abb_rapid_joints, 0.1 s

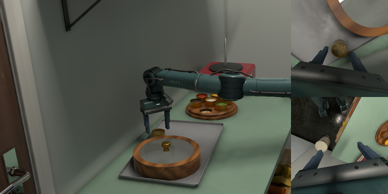R joints 137 3 -105 68 -42 98 -118, 415 31 290, 0 0 -100, 0 100 0, 110. L joints -13 99 6 49 102 -89 -32, 302 740 59, 1 0 -100, -14 99 0, 70. Torso joints 265. Base. Camera -1095 1052 705, 92 -18 -34, -22 -97 -8
T_ROB_R: MoveAbsJ [136.9,2.6,-105.2,68.1,-42.5,97.8,-117.7], vmax, fine, tool0;
T_ROB_R: g_MoveTo 110.0;
T_ROB_L: MoveAbsJ [-13.2,98.9,5.6,49.1,102.1,-89.4,-31.5], vmax, fine, tool0;
T_ROB_L: g_MoveTo 70.1;
Set_torso [264.5];
Set_base [0.0,0.0,0.0];

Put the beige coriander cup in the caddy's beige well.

T_ROB_L: MoveAbsJ [-13.8,97.5,5.4,49.8,101.6,-87.8,-31.1], vmax, fine, tool0;
